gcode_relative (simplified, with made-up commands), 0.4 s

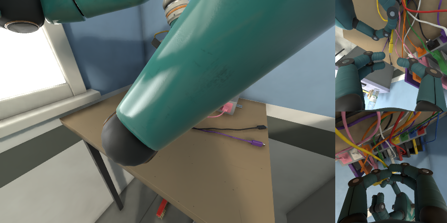R 493 188 103, 96 21 -17, -16 94 31, 0, tips 0 -7 129, 12 4 130, -12 4 130. L 518 137 146, -5 -38 -92, 88 41 -22, 22, tips 0 20 129, 12 -19 131, -12 -19 131. Base. Head 29 32. Camera 187 43 253, 74 40 -53, 48 -88 0

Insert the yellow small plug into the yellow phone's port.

T2 G91 G1 X-10.8 Y12.6 Z-26.1 A-5.6 B5.6 C-2.1 S22.7
